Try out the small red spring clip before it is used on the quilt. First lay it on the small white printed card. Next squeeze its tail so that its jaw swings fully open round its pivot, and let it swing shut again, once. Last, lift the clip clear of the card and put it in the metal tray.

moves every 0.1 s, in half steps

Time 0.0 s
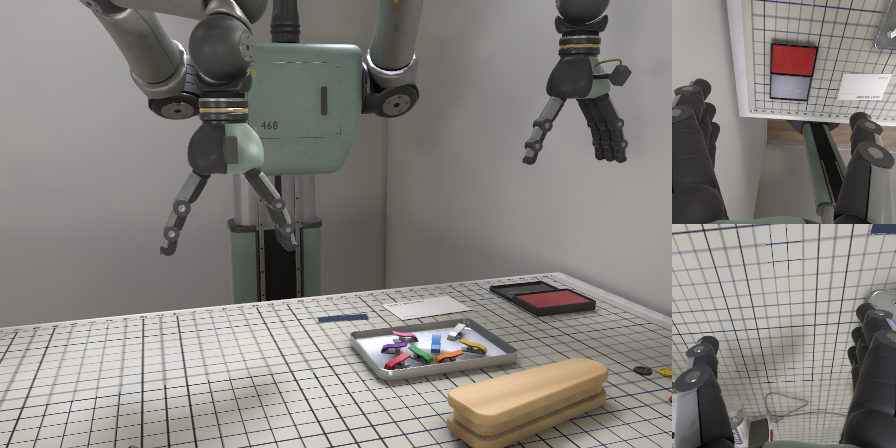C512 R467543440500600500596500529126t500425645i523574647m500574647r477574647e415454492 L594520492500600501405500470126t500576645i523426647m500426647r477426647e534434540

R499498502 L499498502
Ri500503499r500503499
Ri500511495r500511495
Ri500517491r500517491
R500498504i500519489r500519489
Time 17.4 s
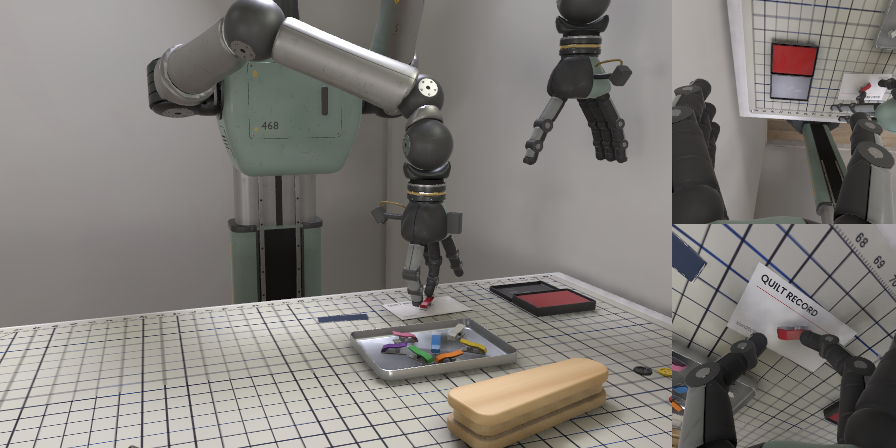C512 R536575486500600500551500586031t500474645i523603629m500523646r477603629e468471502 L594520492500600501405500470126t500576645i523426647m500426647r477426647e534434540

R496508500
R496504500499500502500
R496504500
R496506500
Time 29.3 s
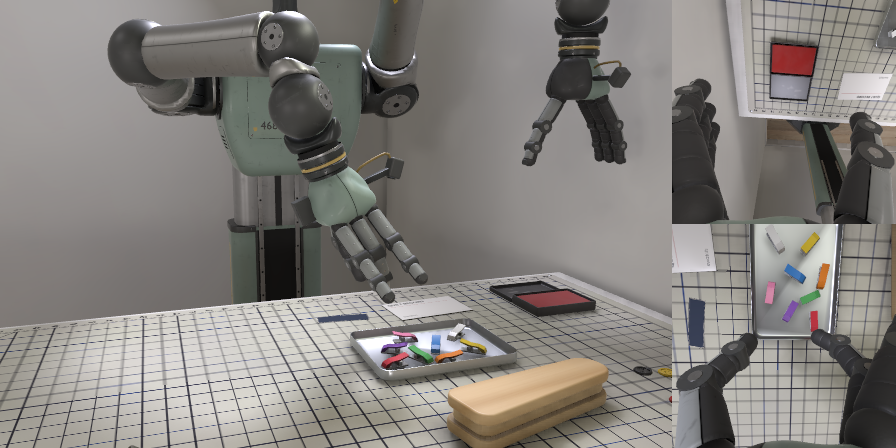C512 R511554442537593508537493407054t500463645i523600632m500535647r477600632e429481485 L594520492500600501405500470126t500576645i523426647m500426647r477426647e534435539

R473468542e453486497
R477480535
R482484526t500499500
R490490517
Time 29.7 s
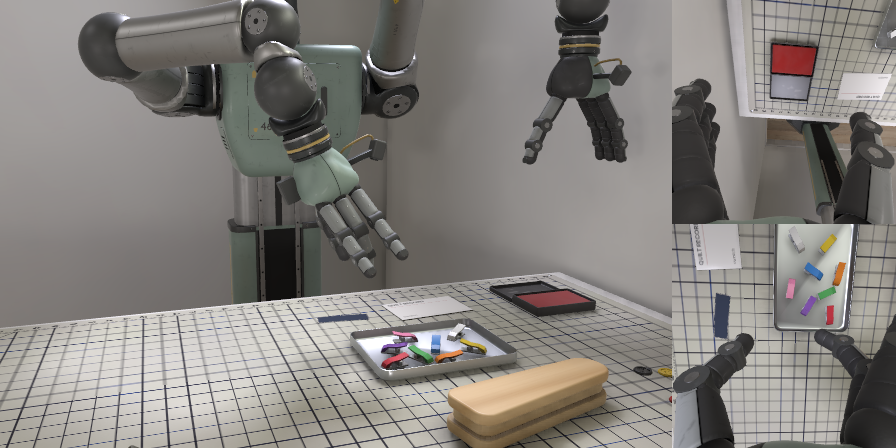C512 R506550449537592508537493408059t500461645i523600632m500537647r477600632e419479484 L594520492500600501405500470126t500576645i523426647m500426647r477426647e534435540

hold
R500500504
hold
R498498503
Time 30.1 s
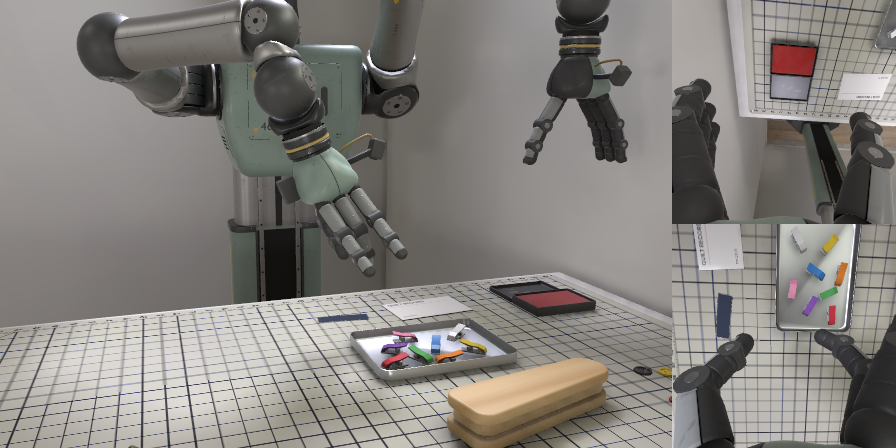C512 R506550449537592509538494408059t500461645i523600632m500537647r477600632e418479484 L594520492500600501405500470126t500576645i523426647m500426647r477426647e534435540

hold
hold
hold
hold
hold
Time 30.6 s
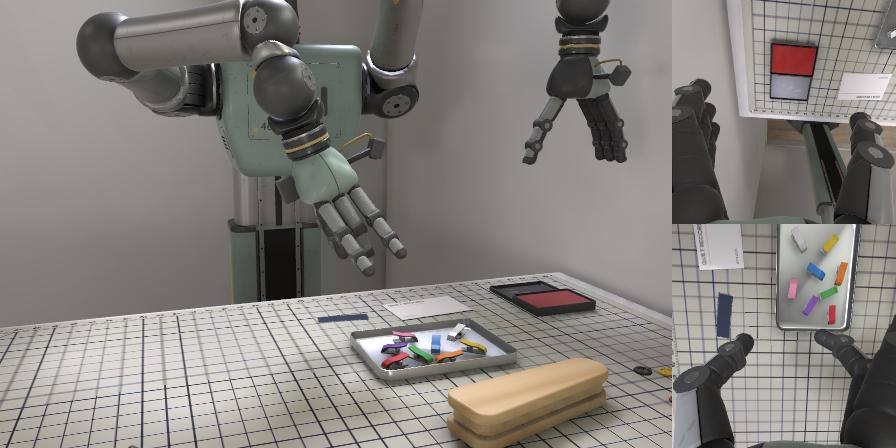C512 R506550449537592509538494408059t500461645i523600632m500537647r477600632e418479484 L594520492500600501405500470126t500576645i523426647m500426647r477426647e534435540

hold
hold
hold
hold
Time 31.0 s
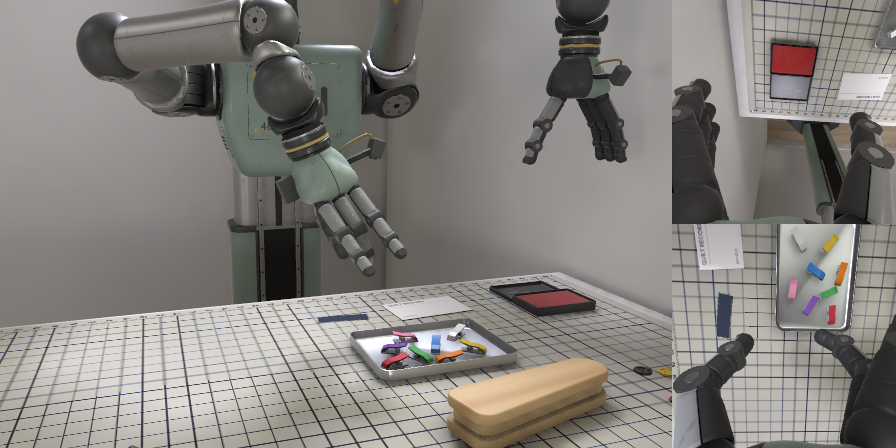C512 R506550449537592509538494408059t500461645i523600632m500537647r477600632e418479484 L594520492500600501405500470126t500576645i523426647m500426647r477426647e534435540

hold
hold
hold
hold
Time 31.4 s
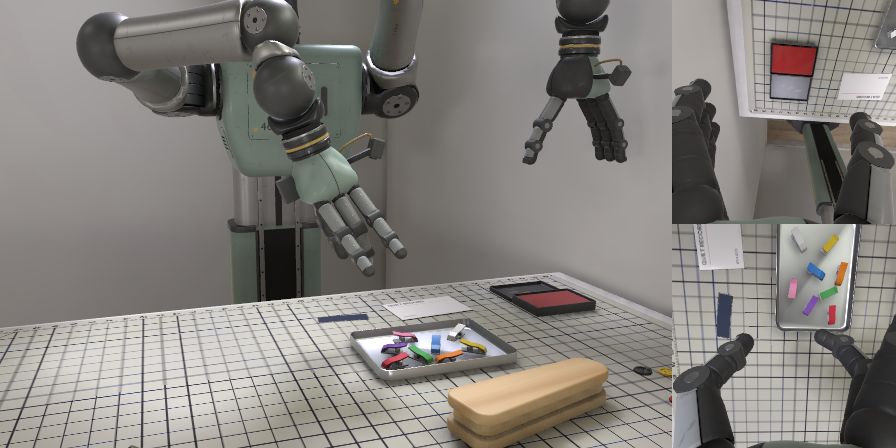C512 R506550449537592509538494408059t500461645i523600632m500537647r477600632e418479484 L594520492500600501405500470126t500576645i523426647m500426647r477426647e534435540

done
